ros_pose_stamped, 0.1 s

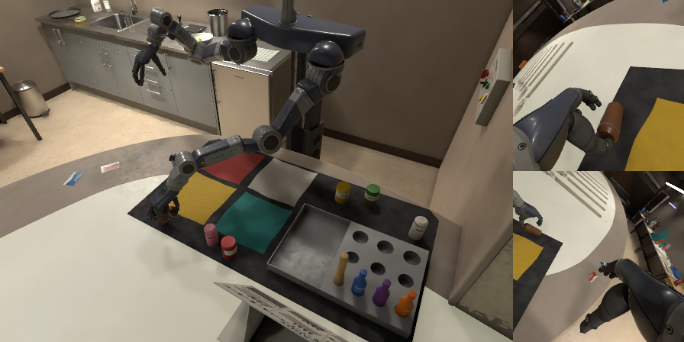R 419 -422 389, 0 0 -100, 100 0 0, 96, tips 15 -12 123, 21 106 124, 4 106 125, -13 107 122, -28 104 102. L 703 -27 75, 0 0 -100, -94 34 0, 67, tips 15 -6 124, 24 -88 125, 6 -88 125, -10 -40 66, -22 -39 59. Base. Camera 1011 797 989, -51 -53 -67, -69 72 -4
right_pose: {position: {x: 0.4190, y: -0.4219, z: 0.3893}, orientation: {x: -0.707, y: -0.708, z: -0.001, w: 0.000}}
right_gripper: {position: 0.0960}
right_thumb: {thumb_x: 0.0149, thumb_y: -0.0120, thumb_z: 0.1231}
right_index: {index_x: 0.0211, index_y: 0.1057, index_z: 0.1242}
right_middle: {middle_x: 0.0039, middle_y: 0.1063, middle_z: 0.1253}
right_ring: {ring_x: -0.0125, ring_y: 0.1067, ring_z: 0.1216}
right_little: {little_x: -0.0281, little_y: 0.1044, little_z: 0.1022}
left_pose: {position: {x: 0.7029, y: -0.0274, z: 0.0751}, orientation: {x: -0.574, y: 0.819, z: -0.001, w: 0.001}}
left_gripper: {position: 0.0670}
left_thumb: {thumb_x: 0.0148, thumb_y: -0.0058, thumb_z: 0.1242}
left_index: {index_x: 0.0236, index_y: -0.0877, index_z: 0.1250}
left_middle: {middle_x: 0.0063, middle_y: -0.0879, middle_z: 0.1250}
left_ring: {ring_x: -0.0102, ring_y: -0.0400, ring_z: 0.0659}
left_little: {little_x: -0.0216, little_y: -0.0393, little_z: 0.0594}
base: {forward: 0.0000, left: 0.0000, turn_left: 0.000}

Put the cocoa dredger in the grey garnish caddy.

right_pose: {position: {x: 0.4192, y: -0.4218, z: 0.3892}, orientation: {x: -0.707, y: -0.708, z: 0.000, w: 0.000}}
left_pose: {position: {x: 0.7055, y: -0.0299, z: 0.0793}, orientation: {x: -0.576, y: 0.817, z: -0.013, w: 0.009}}
left_gripper: {position: 0.0653}
left_thumb: {thumb_x: 0.0149, thumb_y: -0.0072, thumb_z: 0.1243}
left_index: {index_x: 0.0236, index_y: -0.0875, index_z: 0.1250}
left_middle: {middle_x: 0.0063, middle_y: -0.0881, middle_z: 0.1250}
left_ring: {ring_x: -0.0102, ring_y: -0.0399, ring_z: 0.0659}
left_little: {little_x: -0.0214, little_y: -0.0393, little_z: 0.0591}
base: {forward: -0.0002, left: 0.0000, turn_left: 0.000}
